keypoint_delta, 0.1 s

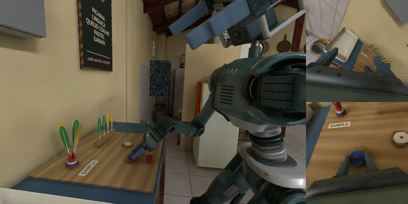R -78 360 682, -73 68 -5, -7 0 100, 44. L 49 -71 266, -81 57 14, -9 -36 93, 110. Base. Camera 396, 0 16 99, 100 -3 0

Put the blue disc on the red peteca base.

R500501500501500482499500518 L500500500 B500500500
